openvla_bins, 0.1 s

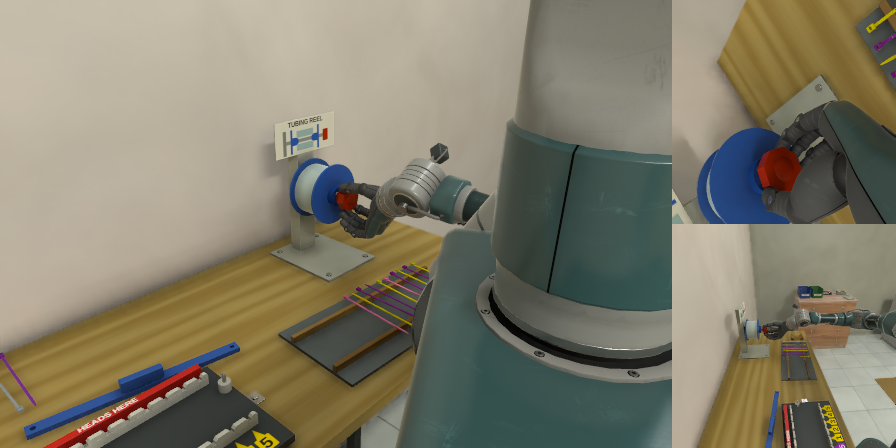R 26 -48 1008, -73 -27 63, 32 68 66, 36, tips 14 21 124, 21 73 125, 3 73 125, -13 65 122, -28 67 109. Base. Camera 511, 0 -92 -40

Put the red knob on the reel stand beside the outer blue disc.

128 128 129 101 118 151 58 129 129 128 128 128 128 128 128 128 128 128 128 128 128 128 128 128 128
